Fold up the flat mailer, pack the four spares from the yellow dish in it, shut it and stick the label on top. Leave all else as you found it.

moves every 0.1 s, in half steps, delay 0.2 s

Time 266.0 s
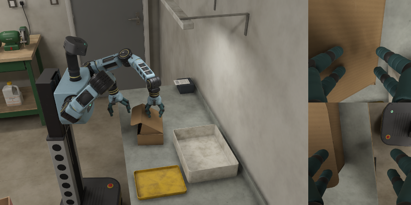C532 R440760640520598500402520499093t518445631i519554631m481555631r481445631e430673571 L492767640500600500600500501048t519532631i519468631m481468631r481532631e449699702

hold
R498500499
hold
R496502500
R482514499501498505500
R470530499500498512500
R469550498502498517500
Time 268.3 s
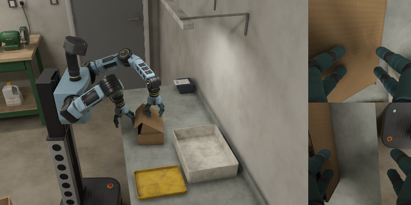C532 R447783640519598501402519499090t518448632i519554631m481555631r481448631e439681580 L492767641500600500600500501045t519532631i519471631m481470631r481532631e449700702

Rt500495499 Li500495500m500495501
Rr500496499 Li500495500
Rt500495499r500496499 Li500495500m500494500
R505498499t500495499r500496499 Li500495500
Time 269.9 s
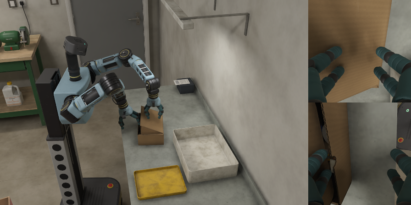C532 R454785640526596501404527499094t519444631i519554631m481555631r481444631e439681582 L491770641500600500600500501050t519532631i519466632m481466631r481532631e449700703

R468474500499500509500t500501500i500496501m500495501r500503501 L491512499
R462458494500500516500t500506501i500490502m500489502r500510502 L488512500
R462446485498498522500t500501500i500501500m500501500r500501500 L484514500m500498500e498496499
R470442476499500525500m500504499r500498499 L479516499i500499500
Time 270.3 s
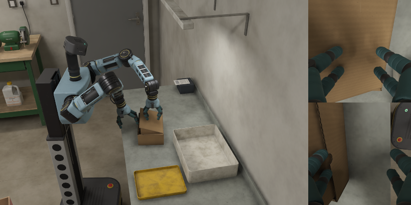C532 R450781640524597501403524499088t519446631i519551632m481551632r481447632e438679580 L489773641500600500600500501049t519532631i519467631m481466631r481532631e449701704

R478446471498500527500 L477518500m500499500
R485460475500500523500 L477522500
R493476484 L478528501i500499500
L481530500
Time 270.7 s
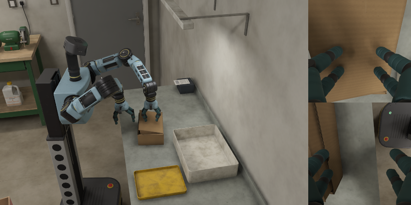C532 R446773636512599500401512499092t519446631i519554631m481554631r481446631e437679572 L486775641500600500600500501049t519532631i519467631m481466631r481532631e449700704

R498498499 L486532501i500499500m500499500
L488534500
L493534500m500495502
Li500492503m500492503
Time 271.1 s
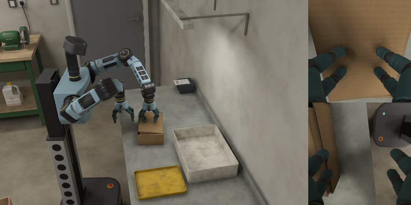C532 R445771635507600501400507499092t519446631i519554631m481554631r481446631e437680567 L484777640499600500600501501043t519532631i519473629m481472629r481532631e449701705

Li500490503m500490504
Li500488504m500489504
Li500487504m500488504
R500498500 Li500486504m500487504
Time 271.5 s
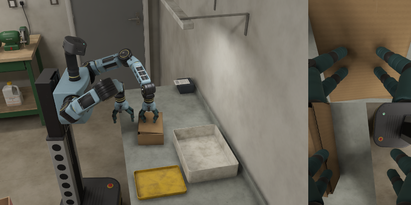C532 R445771635507600501400507499092t519446631i519554631m481554631r481446631e437681567 L483778640498600500600502501042t519532631i519474629m481473629r481532631e449701705

Li500485504m500486504
R502498501 Li500484504m500485504
R503498502 Li500483504m500485504
Li500482504m500484504
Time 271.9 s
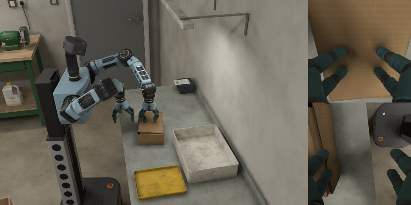C532 R445771635507600501400507499092t519446631i519554631m481554631r481446631e437681567 L484777640498600500600502501043t519532631i519473630m481472630r481532631e449701704

Li500482503m500483503
R500500500 L500500500500500500500t500499500m500484503r500499500
Li500482503m500483503
Li500483502
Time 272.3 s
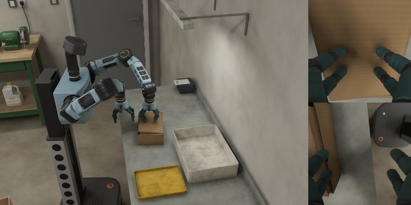C532 R445771635507600501400507499092t519446631i519554631m481554631r481446631e437681567 L484777640497600500600503501044t519532631i519472631m481471631r481532631e449701704

hold
Li500496500m500496500
Li500500499m500498499
Li500503499m500500499
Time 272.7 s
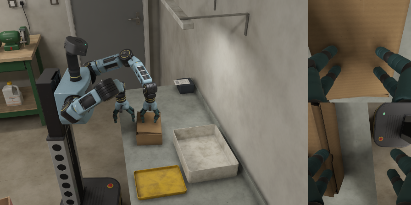C532 R446771635507600501400507499092t519446631i519554631m481554631r481446631e436681567 L484777640496600500600504501058t519531631i519457633m481460634r481531631e449701705

Li500505499m500501499
Li500506499m500503499
Li500508499m500504499
Li500508499m500505499
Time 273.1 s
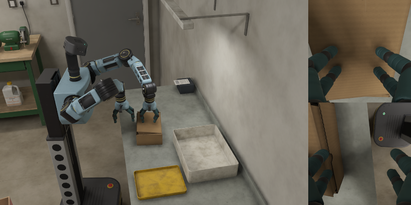C532 R445771635507600501400507499092t519446631i519554631m481554631r481446631e436680567 L484777640497600500600503501056t519531631i519459632m481461633r481531631e449701705

Lm500507499
L500498500m500507499
L497488501501496494500m500506499
L497474501502496489500
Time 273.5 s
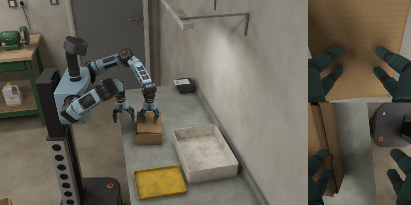C532 R446771635507600501400507499092t519446631i519554631m481554631r481446631e436681567 L484777640497600500600503501047t519531631i519468631m481467631r481531631e449701705

L496460500501496491500m500501500
L497458501
L498470499m500499500
hold
